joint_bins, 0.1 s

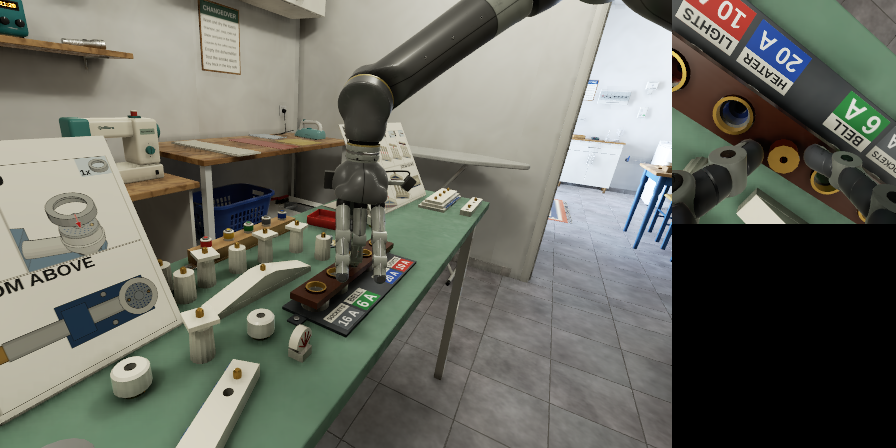R joints -26 57 16 74 -33 60 -110, 605 389 65, 0 0 -100, -76 65 0, 33, tips 0 -29 176, 30 125 157, 0 27 178, -30 125 157. Torso joints 841. Base. Camera 189 841 340, 68 -65 -34, -67 -74 7

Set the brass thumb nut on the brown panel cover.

132 130 135 128 119 130 93 56 128 128 128 128 128 128 128 128 128 128 128 128 128 128 128 128
